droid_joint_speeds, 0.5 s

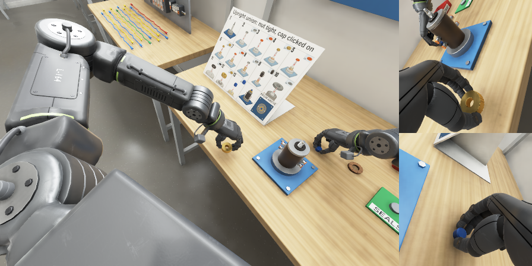R joints 87 39 -110 81 91 -31 0, 608 -143 14, 0 0 -100, 73 68 0, 11, tips 12 28 104, 20 52 105, 5 52 105, -8 34 48, -18 35 44. L joints 100 57 -124 126 68 -31 17, 420 127 47, 0 0 -100, -50 87 0, 29, tips 13 -16 104, 20 -58 105, 5 -58 105, -8 -34 49, -18 -34 45. Torso joints 717. Base. Camera 116 40 528, 50 32 -80, 54 -84 0

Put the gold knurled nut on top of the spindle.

[0.00, 0.00, 0.00, 0.00, 0.00, 0.00, 0.00, 1.00, 0.002, 0.002, -0.002, 0.000, 0.000, 0.000, 0.000, 0.000, 0.000, 0.000, 0.002, -0.002, 0.000, 0.000, 0.000, 0.00, 0.00, 0.00, 0.00, 0.01, -0.01, -0.01, 0.82, 0.000, -0.004, -0.002, -0.001, 0.003, -0.001, 0.000, 0.003, -0.001, 0.000, -0.002, -0.002, 0.000, 0.000, 0.000, 0.000, 0.000, 0.000, 0.000]
